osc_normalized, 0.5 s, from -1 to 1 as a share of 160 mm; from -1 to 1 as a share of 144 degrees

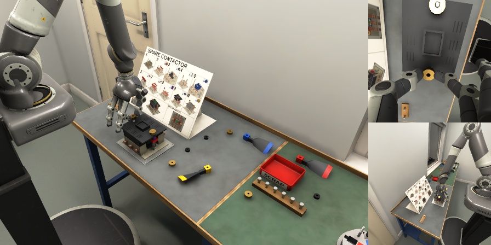R 401 3 127, 0 -1 -100, -99 -13 0, 19, tips 0 -25 175, 30 99 175, 0 18 177, -30 95 176. Base. Camera -90 -890 831, 52 60 -60, 75 -66 -1

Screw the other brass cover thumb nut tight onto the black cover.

[-0.001, 0.005, -0.046, 0.000, 0.000, 0.000, 0.94, 0.000, 0.000, 0.000, 0.000, 0.000, 0.000, 0.000, 0.000, 0.000, 0.000, 0.000, 0.000, 0.000, 0.000, 0.000]
